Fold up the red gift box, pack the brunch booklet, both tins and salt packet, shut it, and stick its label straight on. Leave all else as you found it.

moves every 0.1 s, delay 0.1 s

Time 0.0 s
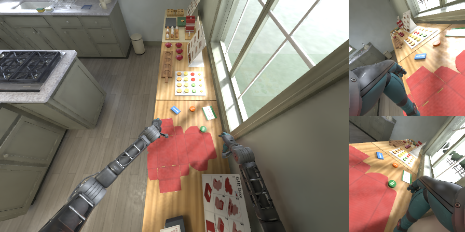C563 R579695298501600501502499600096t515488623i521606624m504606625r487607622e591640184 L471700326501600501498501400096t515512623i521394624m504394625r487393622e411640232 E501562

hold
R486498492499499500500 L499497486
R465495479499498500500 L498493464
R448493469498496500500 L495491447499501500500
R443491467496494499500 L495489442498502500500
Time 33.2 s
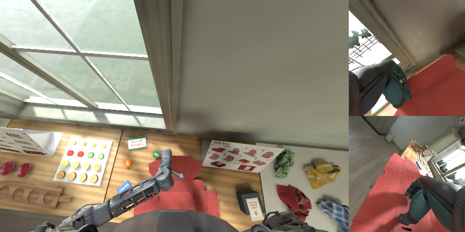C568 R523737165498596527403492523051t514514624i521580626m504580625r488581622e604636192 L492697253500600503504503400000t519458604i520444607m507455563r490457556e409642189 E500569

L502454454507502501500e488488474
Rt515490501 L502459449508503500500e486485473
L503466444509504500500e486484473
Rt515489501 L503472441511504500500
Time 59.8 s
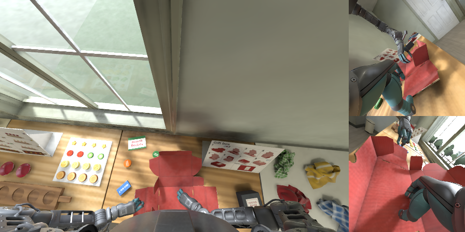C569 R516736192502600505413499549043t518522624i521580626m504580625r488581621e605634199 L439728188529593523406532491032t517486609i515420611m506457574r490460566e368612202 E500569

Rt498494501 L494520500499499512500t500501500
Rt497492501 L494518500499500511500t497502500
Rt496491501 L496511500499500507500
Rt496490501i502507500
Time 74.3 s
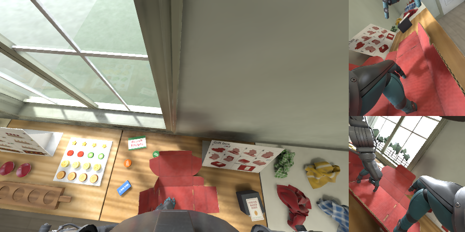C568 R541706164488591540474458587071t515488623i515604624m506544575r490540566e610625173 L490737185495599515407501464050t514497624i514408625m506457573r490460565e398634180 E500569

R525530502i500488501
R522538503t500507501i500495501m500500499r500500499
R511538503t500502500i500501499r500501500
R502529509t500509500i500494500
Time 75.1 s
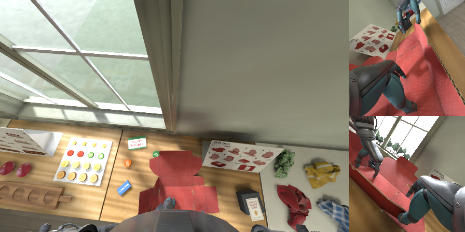C568 R548724172488591540474458587040t515509625i515584626m506543573r490540565e607629177 L490737185495599515407501464049t514497624i514408625m506457573r490460565e398633180 E500569

R485488524499500500500t500494499
R479489519498500499500
R474491515496500499500t501501500
R470495510494500499500t502502500
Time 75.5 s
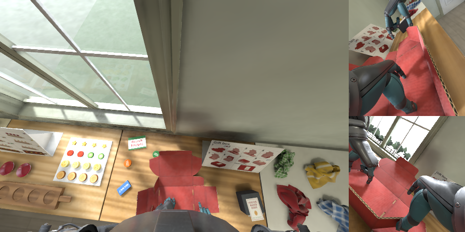C568 R542720180489592539474460588054t514498624i515590625m506544574r490540566e610628180 L490737185495599516407501464050t514497624i514409625m506457573r490460565e398634180 E500569

R469500506493500498500t502503501e492508503
R471503500492500498500t503504501
R475504497492500498500t503504501
R492493502t503504500
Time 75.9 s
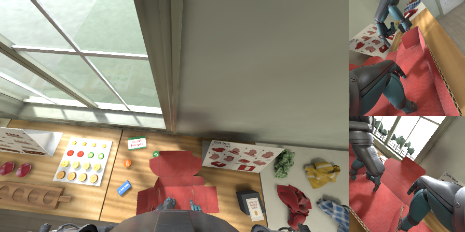C568 R529720182492596528473471592051t514501624i515590625m506544574r490540566e606631180 L490737185495599516407501464050t514497624i514408625m506457573r490460565e398633180 E500569

R510479510498500500500t503503500
R525477517497499501500t502502500
R529483521495499504500
R534497528492498508500t500499500
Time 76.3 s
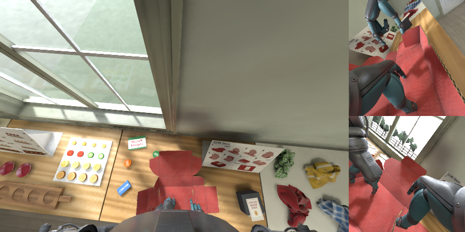C568 R532713185492597523472476593048t516504624i515590625m506544574r490540566e614626183 L490737185495599516407501464050t514497624i514408625m506457573r490460565e398633180 E500569

R539510533488497510500t499499500
R542516536486497511500
R542517536485497512500t499499500
R541517536485496513500
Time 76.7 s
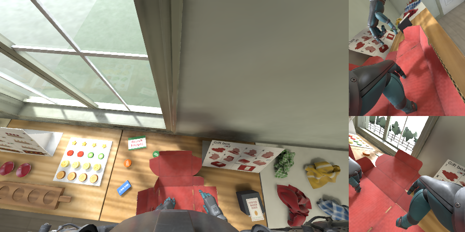C568 R547715198478597506471488595049t516503624i515590625m506544574r490540566e629613196 L490737185495599516407501464050t514497624i514408625m506457573r490460565e398633180 E500569

R539518536485496512500
R529523535488497509500
R515528534491498506500
R495530528
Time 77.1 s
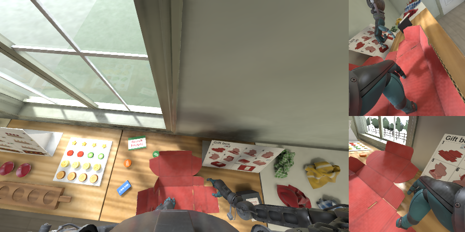C568 R563723213463592485467502594049t515503624i515590625m506544574r490540566e635604206 L490737185495599516407501464050t514497624i514409625m506457573r490460565e398633180 E500569

R482529520
R478522503e484524504
R483514490
R491505480
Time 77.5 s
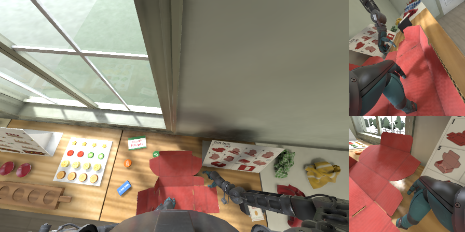C568 R557735220460590481466505594049t515503624i515590625m506544574r490540566e629614209 L490737185495599516407501464050t515497624i514408625m506457573r490460565e398633180 E500569

R496496476501501500500
R497486478502502501500
R493479483503503501500
R486478485504503501500
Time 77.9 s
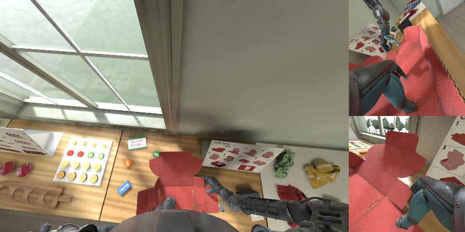C568 R554733211459590484468503595050t515503624i515592625m506544574r490540566e629614205 L490737185495599515407501464050t514497624i514408625m506457573r490460565e398633180 E500569

R480481488505503501500i501499501
R476485490506503501500
R472488492507504501500i501498501
R470494494509505499500
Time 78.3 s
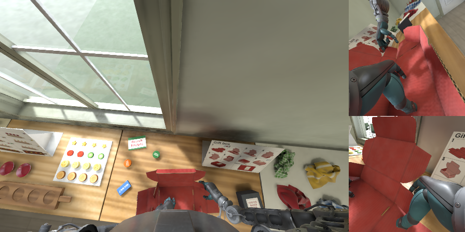C568 R546725206458590493473495596050t515503624i515592625m506544574r490540566e627616200 L490737185495599516407501464050t514497624i514408625m506457573r490460565e398633180 E500569

R469500496511506498500
R467504498511505497500
R468507500509502497500
R476507500504500498500i505497501m500500501e482517498
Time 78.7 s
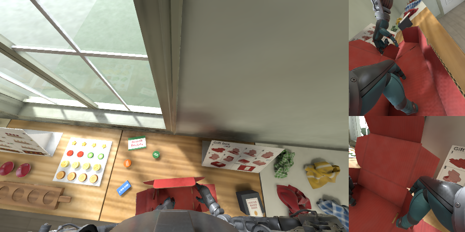C569 R534724204461592509482483597050t515503624i512592625m506543573r490540566e618622194 L487736185495599516407501464051t516500624i512412625m506457573r490460565e395632180 E500569

Ri506497501
Rm500500503
Ri507495501
R493504499499496501500m500500504
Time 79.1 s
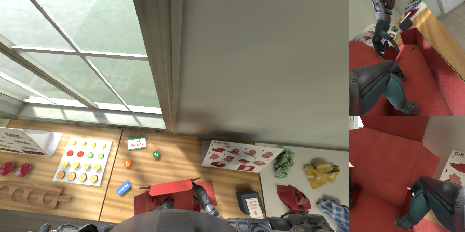C569 R530725205464592514484479596050t515503624i512593625m506544572r490540566e614626193 L487736185495599517407502463050t516501624i513416625m506457573r490460565e395632180 E500569

R498504501497492501500i508495501
R504502503496487502500i509495501
R509501505495484502500i508494501m500500505
R512500505494485502500
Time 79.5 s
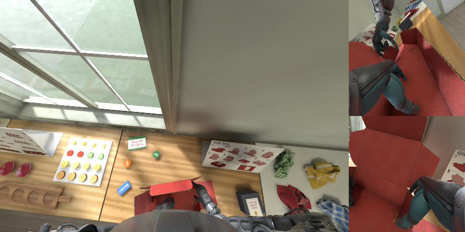C569 R531725206462592510477480595050t515503624i515592625m506543573r490540566e617623195 L487736185495599516407502463050t516501624i513416625m506457573r490460565e395632180 E500569

R514500505493489501500
R517501505493492501500i504494501
R518504504491495501500i502496500m500500499
R517507503490498501500i500498500m500500498
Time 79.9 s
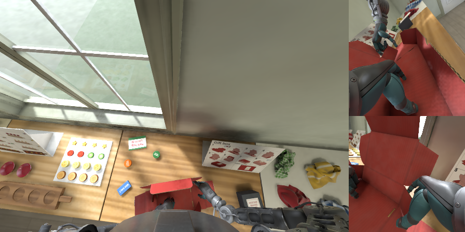C569 R537724207460591495462488592048t515503624i521588626m506543577r490540566e624617201 L487736185495599516407501464049t516499624i512414625m506457573r490460565e395632180 E500569

R510505502493499501500i498500500m500500498
R505502501i497502500m500500499
Ri495503500m500500499
Ri496503499
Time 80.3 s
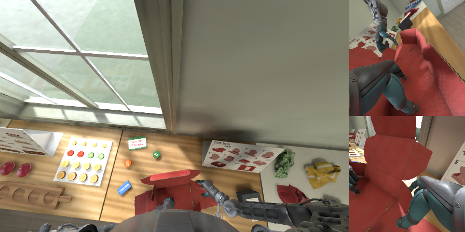C569 R541726208459590485460497592048t515503624i520587626m506543575r490540566e626615204 L486736185495599516407501464049t516499624i512414625m506457573r490460565e395632180 E500569

Ri498502499
Ri499501500
hold
hold
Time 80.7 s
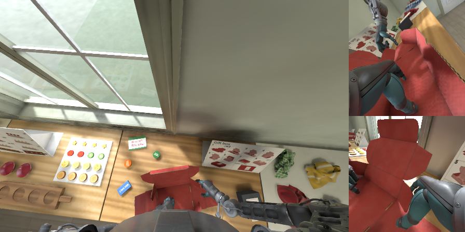C569 R541726208459590485460497592049t515503624i516591625m506543574r490540566e626615204 L486736185495599516407501464049t516499624i512414625m506457573r490460565e395632180 E500569

hold
R504496493499500500500
R505493486498500499500
R499492483500501500500
R488492484503502501500
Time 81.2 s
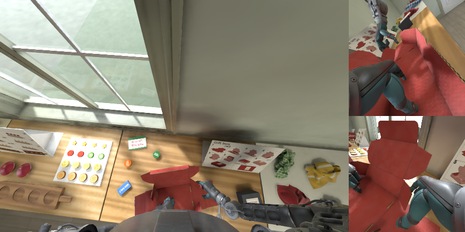C569 R542724204459590484460498592050t515503624i515591626m506543574r490540566e627613202 L487736185495599516407501464049t516499624i512414625m506457573r490460565e395632180 E500569

R481494485505503500500
R478497488507504500500i500499500
R477500492509505499500
R476502495510505498500
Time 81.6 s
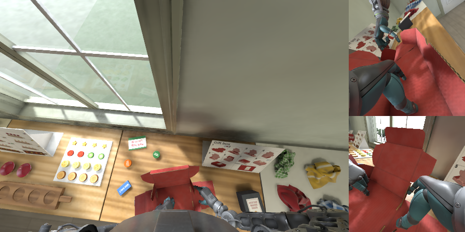C569 R535723199458591492464491593050t515503624i515591626m506543574r490540566e623617198 L486736185495599516407501464049t516499624i512414625m506457573r490460565e395632180 E500569

R475504499509504498500
R478505503507502498500
R487504503504501498500i501499499
hold
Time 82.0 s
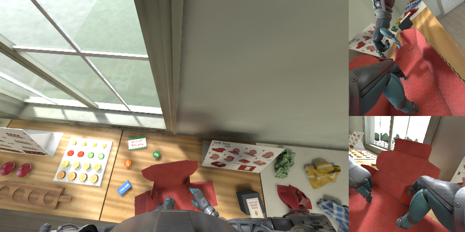C569 R524724199461592506469480593049t515503624i514590625m506543574r490540566e615625193 L486736185495599516407501464049t516499624i512414625m506457573r490460565e395632180 E500569

hold
hold
R509487495t500501499i500499498
R518474491500499500500t500505494i500495492e520481503
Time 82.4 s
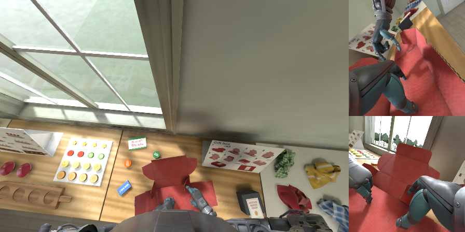C569 R523725199462592508470479593049t515503624i515589624m506543574r490540566e614626193 L486736185495599516407501464049t516499624i512414625m506457573r490460565e395632180 E500569

R526472491502495498500t500505492
R529477496504490496500t500504493i500496492
R535486500507481493500t500505491i500496492
R539494505509474491500t500505498i500497500
